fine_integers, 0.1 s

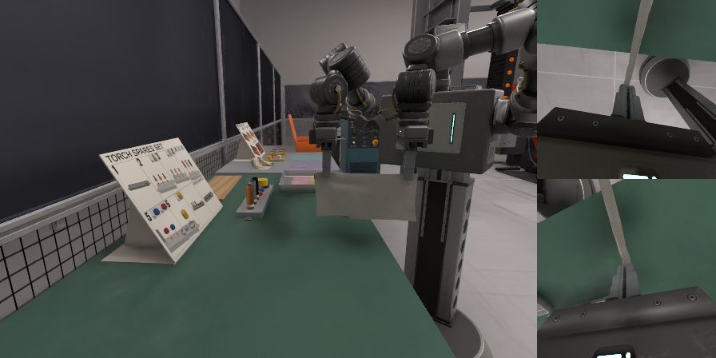R 633 -81 187, 0 0 -100, 86 52 0, 2. L 529 87 187, 0 0 -100, -86 -52 0, 2. Base. Camera 1264 348 349, -68 -70 -23, -71 70 -3
63276,-8148,18723,-15404,-27339,52,229,52863,8679,18741,-27363,15416,-16,246,0,0,0

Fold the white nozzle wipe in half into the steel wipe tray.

63295,-8283,18701,-15523,-27269,54,0,52825,8669,18740,-27353,15420,-3,0,-209,11,-869
